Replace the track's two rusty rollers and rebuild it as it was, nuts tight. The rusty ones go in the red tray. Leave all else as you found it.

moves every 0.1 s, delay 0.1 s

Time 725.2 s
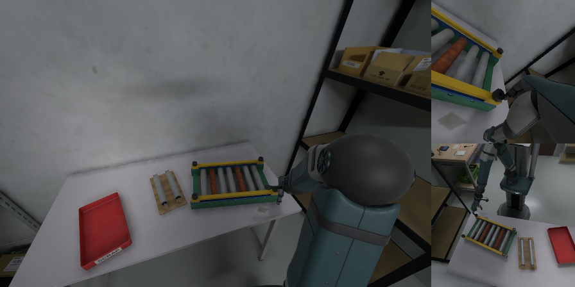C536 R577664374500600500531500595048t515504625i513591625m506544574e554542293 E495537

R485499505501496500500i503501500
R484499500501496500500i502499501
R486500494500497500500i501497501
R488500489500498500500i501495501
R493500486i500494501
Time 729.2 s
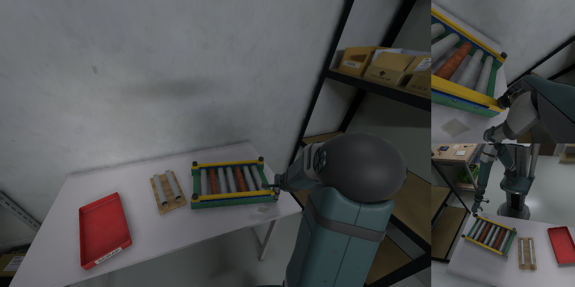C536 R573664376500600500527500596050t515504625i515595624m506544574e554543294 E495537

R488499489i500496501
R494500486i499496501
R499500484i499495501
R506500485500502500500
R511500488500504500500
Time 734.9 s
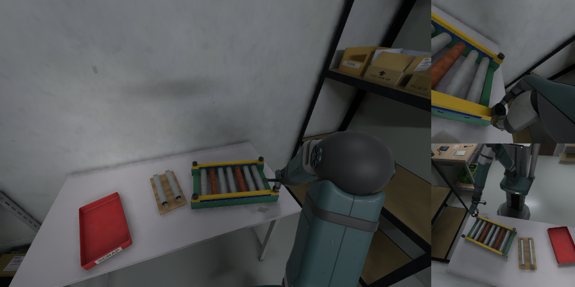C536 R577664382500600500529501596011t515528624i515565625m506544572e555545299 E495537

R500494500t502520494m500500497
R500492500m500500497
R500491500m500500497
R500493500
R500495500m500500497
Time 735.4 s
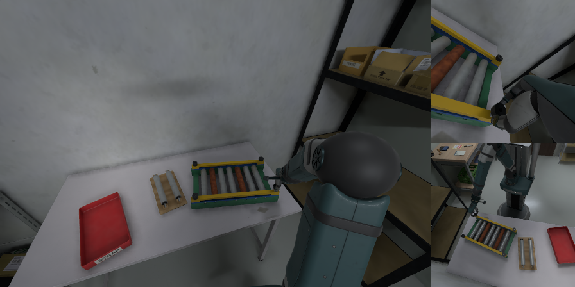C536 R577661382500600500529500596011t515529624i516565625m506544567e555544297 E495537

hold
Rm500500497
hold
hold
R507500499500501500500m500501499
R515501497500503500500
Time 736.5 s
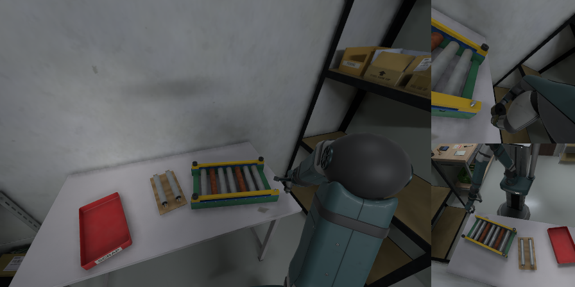C536 R591663380500600500540500592012t515529624i516565625m506545563e560545298 E495537

R509544498
R503538498
R501527499
R500517499
R500512500t502515496i502486496
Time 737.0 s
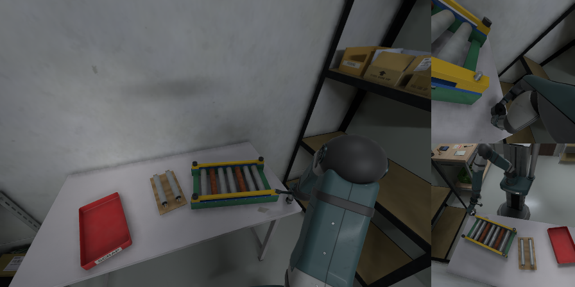C536 R596683378500600500543500590012t515529624i516565625m506545563e567554310 E495537

R500506500500500500500t501505499i501495499
Rt500499500i500501500
Rt500497500i500503500
Rt500495500i500505500
Rt500491500i500509500m500499505
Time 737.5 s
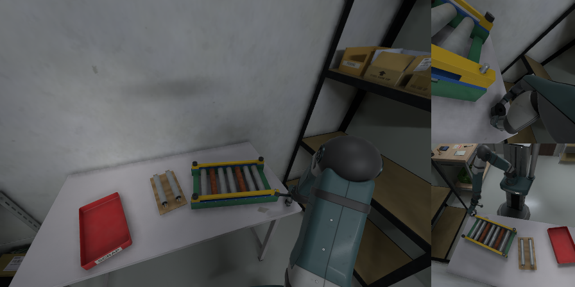C536 R596686378500600500543500590015t515526624i516568625m506545563e568556312 E495537

Rt500493500i500506500m500499506
Rm500500506
Ri499500500m500500506
Rm500499505
hold
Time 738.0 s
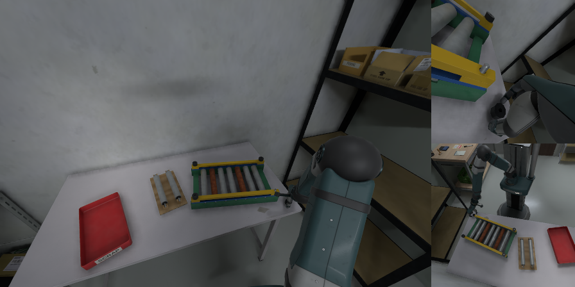C536 R596686378500600500543500590026t515518624i516575625m506544570e568556312 E495537

Rm500500502
hold
hold
R500494500
R500486500t500494500i500506500
R499475500t500486500i500514500
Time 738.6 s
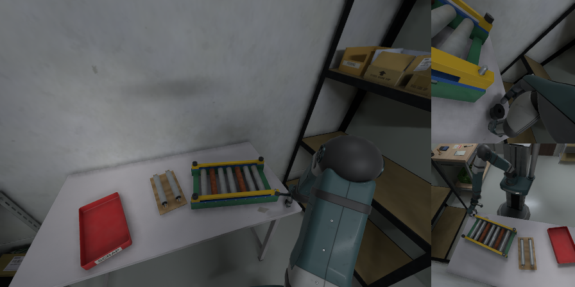C536 R596684378500600500543500590026t515518624i515575625m506544574e568556312 E495537

R496469501500499500500
R485473502500497500500
R473482504500494500500
R460488506500491500500
R450490508500489500500
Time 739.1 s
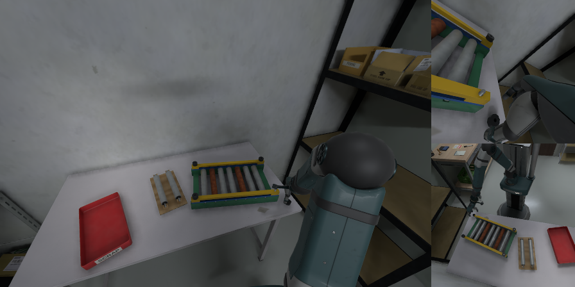C536 R588672380500600500537500593047t515504624i515589625m506544574e562549304 E495537

R445491508500488500500
R444490508500487500500
R444490507500487501500
R443490506500487501500
R442491504500487501500
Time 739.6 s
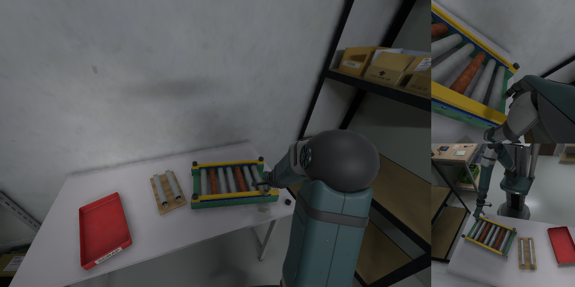C536 R560667383501600500515500599047t515504624i515589625m506544574e552545300 E495537

R442490502500487501500
R443490498500487501500
R443490496500487501500
R443490493500487501500
R443490490500487501500
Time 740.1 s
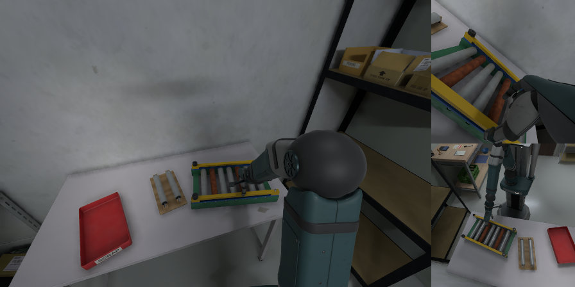C536 R532661382500600500492500600047t515504624i515589625m506544574e543543296 E495537

R443490487500487501500
R444490485499487500500
R445490483499487500500
R445490482500487501500
R445490481500487501500
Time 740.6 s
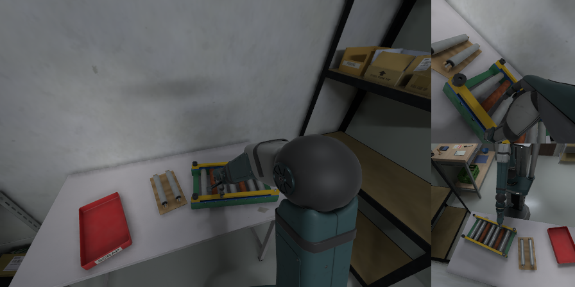C536 R504656375501600500468500595047t515504624i515589625m506544574e537541290 E495537

R448491482500488501500
R456498485500490501500
R467505489500492500500
R480511493
R490513496
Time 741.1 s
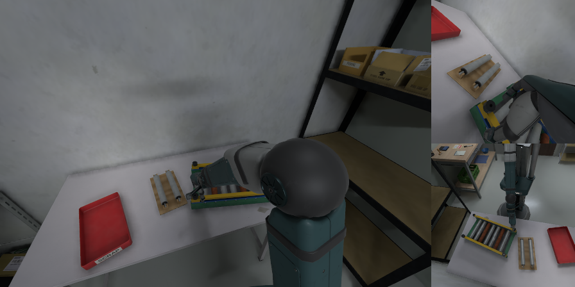C536 R483655367501600500451500587047t515504624i515589625m506544574e531541288 E495537

R496509498500500501500
hold
R500500500500500500500
R500500500
R500501500
R500506500
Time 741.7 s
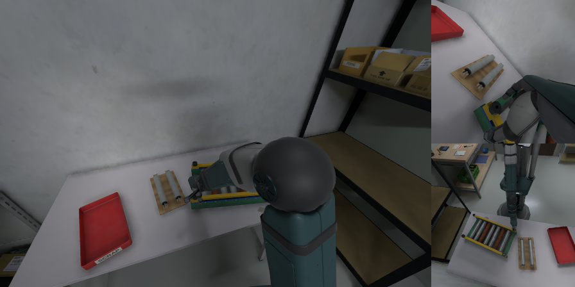C536 R482658367500600500451500587047t515504624i515589625m506544574e529542290 E495537

R500511501
R499514502
R499514500
R498509492500498500500
R498503485500497500500
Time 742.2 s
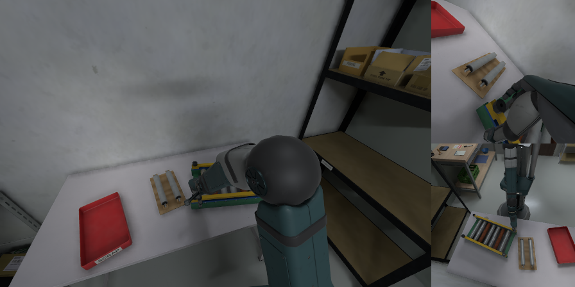C536 R482664367500600500451500587047t515504624i515589625m506544574e527544294 E495537

R499499482
R502499483500499500500
R507500485i500495500
R511500488i500494500
R515500493500502500500
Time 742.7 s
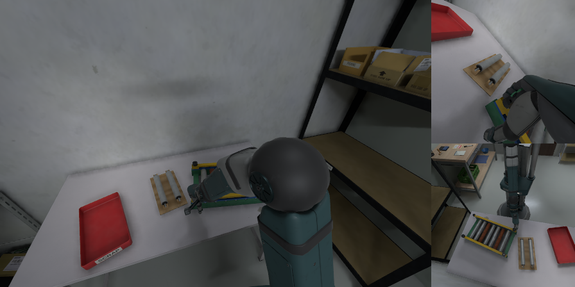C536 R482664359500600500448500585049t515504624i516592625m506544574e529542290 E495537

R518500499499504500500i498497500
R515500507499505500500
R511500512500504500500i499501500
R504500515i500502500
R499500517500501500500i500505500
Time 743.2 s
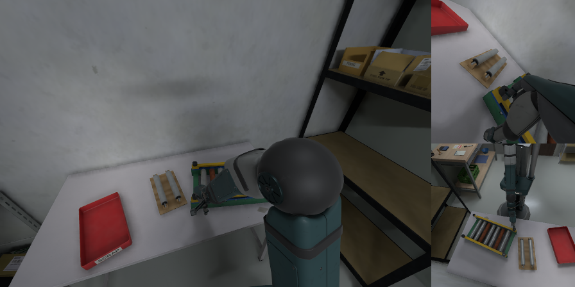C536 R488664360500600500453500588045t515504624i515585625m506544574e531542289 E495537

R493500516
R488500512500499500500i501509500
R485500505500497500500i502508500
R484500499500496500500
R486500493500496500500i503501500
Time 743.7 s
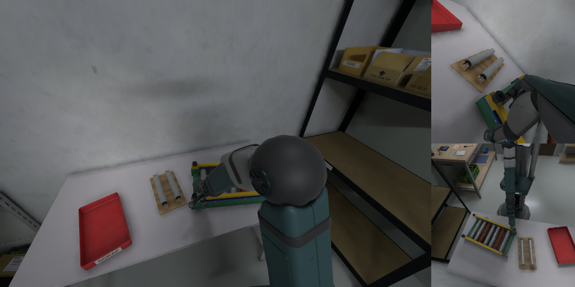C536 R485664366500600500453500588049t515504624i514592625m506544574e528544293 E495537

R489500489500496500500i502498500
R494500486
R500500484i501495501
R506500485i500495501
R511499488i499493501
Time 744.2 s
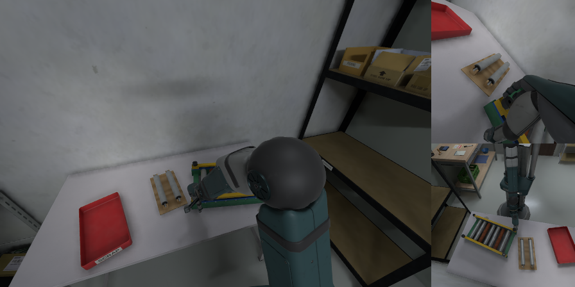C536 R482664361500600500449500586050t515504624i517595625m506544574e528543291 E495537

R514500493500502500500
R516500499500504500500i498496500
R515500507500504500500i498498500
R511500513500504500500i499501500
R504500516
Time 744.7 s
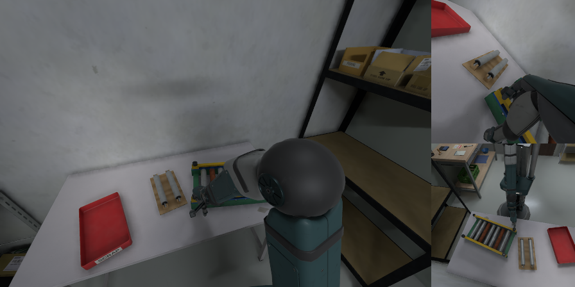C536 R488664358500600500452500588046t515504624i516587626m506544574e531541288 E495537

R499500517i500505499
R493500515i500507499
R488500512500499500500i501509499
R484500506500497500500i501508499
R483500499500496500500i502505500
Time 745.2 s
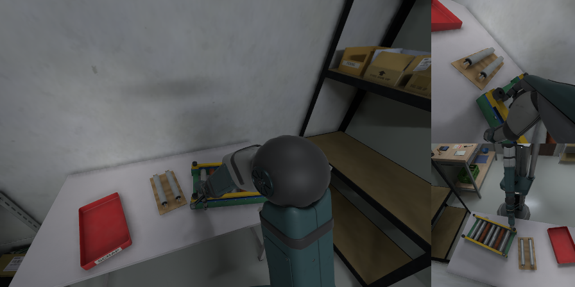C536 R487664365500600500454500589047t515504624i513589625m506544574e529543292 E495537

R486500493500496500500i502501500
R489499489500496500500
R494499486i502496501
R500500484i501495501
R506500485i500494501
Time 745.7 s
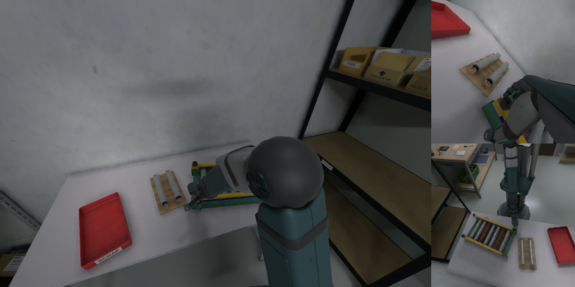C536 R481664362500600500449500586050t515504624i516595624m506544574e528543292 E495537

R511500488i499493501
R515500493500502500500i499493501
R517500499500504500500i498495500
R514500507500504500500i498498500
R510501513500504500500i499501500
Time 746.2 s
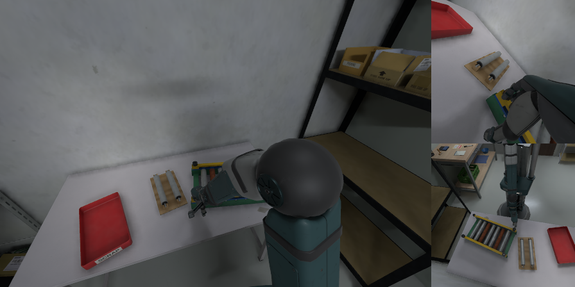C536 R486664357500600500450500587046t515504624i516587626m506544574e530541288 E495537

R504500516i500503500
R500500516500502500500
R498500511i500508499
Ri501509499
Ri501508499
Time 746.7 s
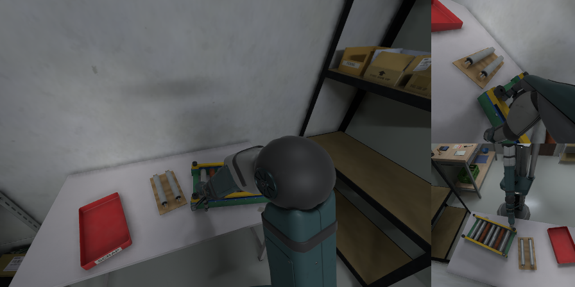C536 R489664363500600500455500589045t515504624i514585626m506544574e530543291 E495537

hold
hold
hold
Ri502502500
R497499501
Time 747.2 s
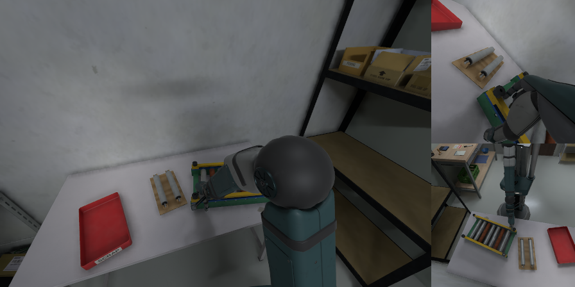C536 R489664364500600500455500589048t515504624i514591625m506544574e530543291 E495537

R493499505500498500500i502501500
R488500507
R484500504500497500500i502500500
R483500498500496500500i502499501
R486500492501496500500i502497501
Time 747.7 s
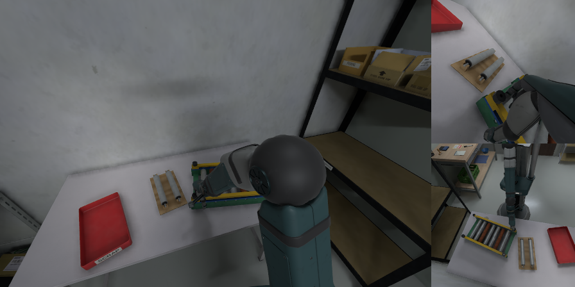C536 R485664366500600500453501588049t515504624i515593625m506544574e528544293 E495537

R490500488501496500500
R495499485i500495501
R501500484i500494501
R507500486i499493500
R511500489500501500500i499493500
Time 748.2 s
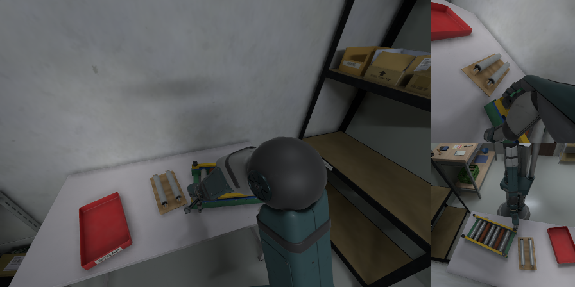C536 R482664360500600500448500586049t515504624i517593626m506544574e528543291 E495537

R515500494500502500500i498495500
R516500500499504500500
R514500507499504500500i499501500
R509500512500503500500i500503500
R503500515500502500500i500504500
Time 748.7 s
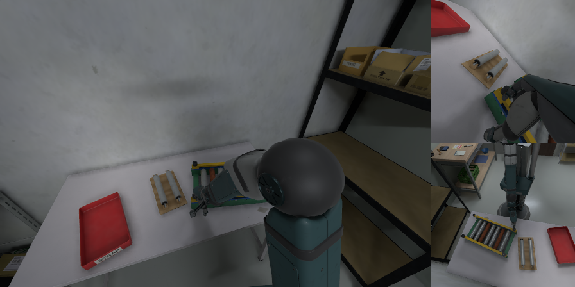C536 R488664358500600500452500588046t515504624i515586626m506544574e531541289 E495537

R498500517
R492500516i500508499
R487500512500498500500i501510499
R484500505500497500500i502509499
R483500499500496500500
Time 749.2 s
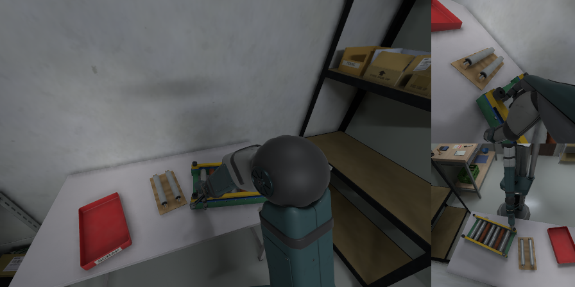C536 R487664365500600500454500589048t515504624i513590625m506544574e529543292 E495537

R486499493500496500500i502501500
R490499488501496500500i502498500
R495500485i501497501
R500500484500499500500i500496501
R506500486i500496501
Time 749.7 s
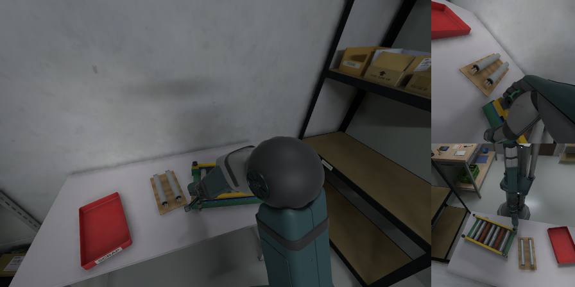C536 R481664362500600500449500586050t515504624i516594625m506544574e528543292 E495537

R511500489500501500500i499495500
R515500495500503500500i498496500
R516500499500503500500
R510500501500502500500
Ri500501500
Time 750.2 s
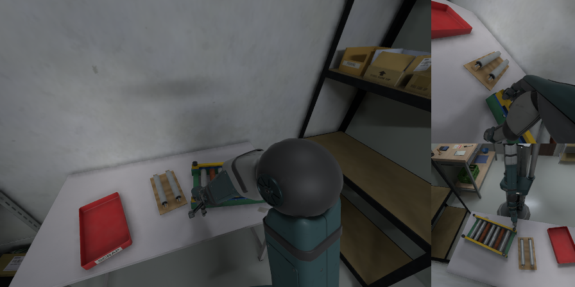C536 R487664357500600500450500587047t515504624i515588625m506544574e530541288 E495537

hold
R500500500i500501500
R501500501
R504500506500502500500
R506500512500503500500
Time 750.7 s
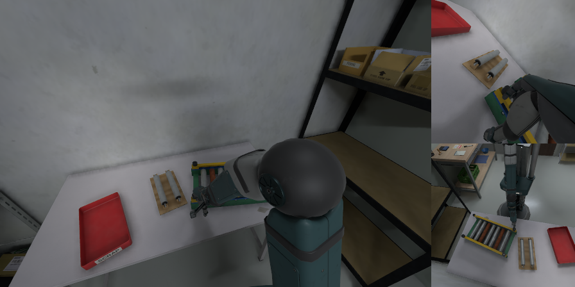C536 R488664358500600500451500587047t515504624i515589625m506544574e531541288 E495537

R503500516i500502500
R497500516500501500500
R492500514
R489500510500499500500i501503500
R485501505500497500500i502503500
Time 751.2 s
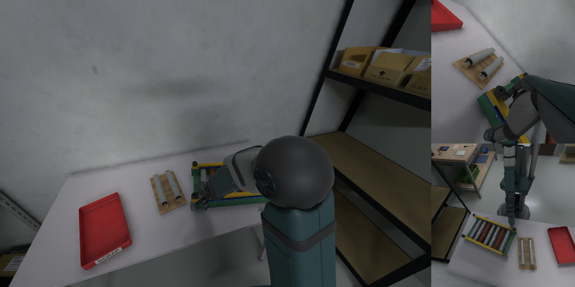C536 R488664365500600500454500589047t515504624i514588625m506544574e530543292 E495537

R484501499500496499500
R488500492500496500500i501499500
R491499488500497500500i501498500
R496500485500498500500i501496500
R501500484i500495500
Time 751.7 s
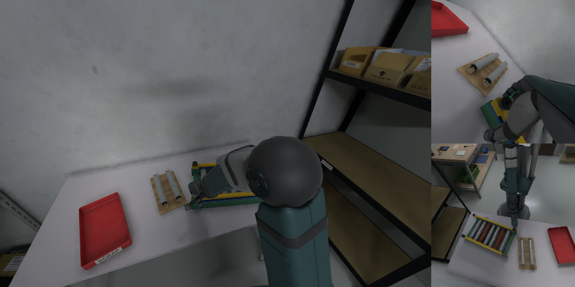C536 R481664364500600500449500586049t515504624i516593625m506544574e528543292 E495537

R507500486
R512500489500501500500i499497500
R516500492500502500500i499499500
R518500496500504500500i499501500
R518500505500505500500
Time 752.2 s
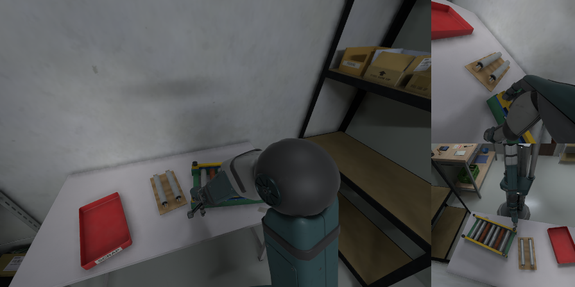C536 R486664357500600500449500586047t515504624i516588625m506544574e530541288 E495537

R514500514500505500500
R506500520
R498500523500502499500
R490500521499500500500
R486500517500499500500t500508500i500492500
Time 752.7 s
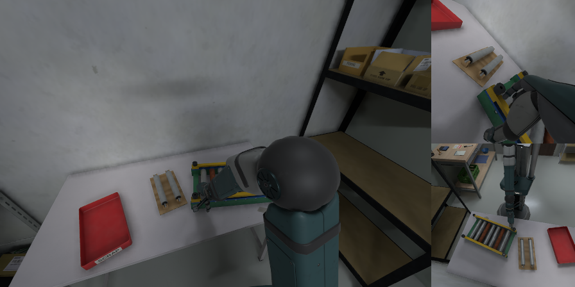C536 R490664364500600500455500589047t515504624i515589625m506544574e531542291 E495537

R488500510500498500500t500512500i500487500
R490500506t500512500
R488500505500498500500t500504500i500495500
R485500506501498500500t500502500i500497500
R488500505501498500500t500497500i501500500
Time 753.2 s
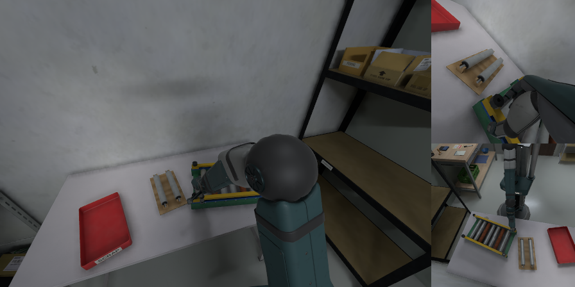C536 R483664370500600500453501588030t515516624i515578625m506544574e527545296 E495537

R492499504t500504500i501495500m500500499
R496500501t500512498i501487498m500500497
R498500500500500500500t500505500i500496500m499500500
Rt500498500i499505500m500500501
R500500500i499508501
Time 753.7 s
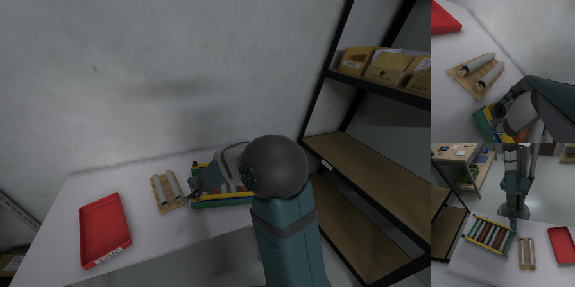C536 R480664371500600500451500587018t515523624i516568624m506544573e526546297 E495537

Rt500498500i500503500
hold
Rt500505500i500496500
hold
Rt500505500i500496500
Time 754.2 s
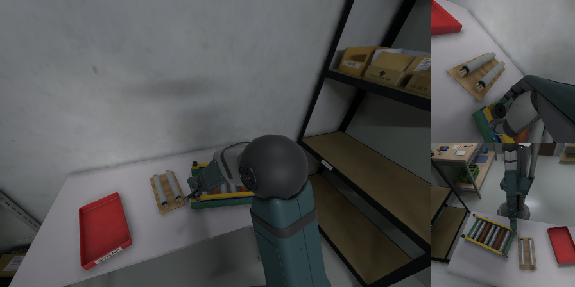C536 R480664371500600500451500587022t515521624i515573625m506544574e526546297 E495537

Rt500504500i500496500
Ri500496500
Rt500503500i500496500
Rt500503500i500496500
Rt500501500i500498500
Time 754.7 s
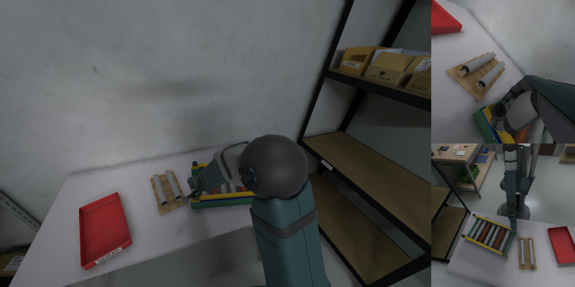C536 R480664371500600500451500587015t515526624i515568625m506544574e526546297 E495537

Rt500506499i500494499m500500499
Rt501513496i502487496m500500497
R500499501t501518494i502482494
R500497501t501517495m500500497
R500495500t501518495i503482494m500500497
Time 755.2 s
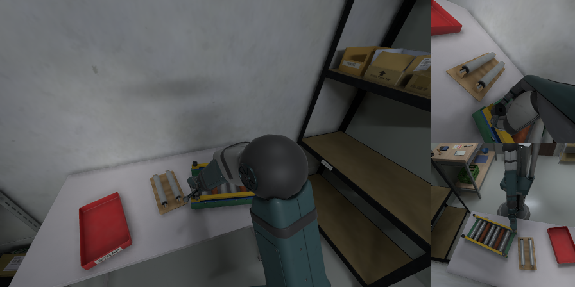C536 R480664372500600500451500587012t516528624i515566625m507544571e526546297 E495537

R500493500m500500497
R500492500m500500497
R500492500
R500494500m500500497
R500497500
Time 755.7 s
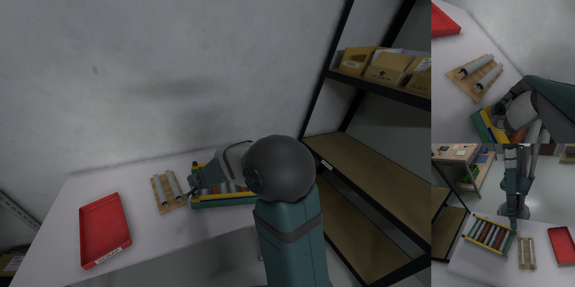C536 R480661372500600500451500587012t516528624i516566625m507544567e527545295 E495537

R500499500m500500497
hold
hold
R495500496500499500500m500501499
R488501491500497500500
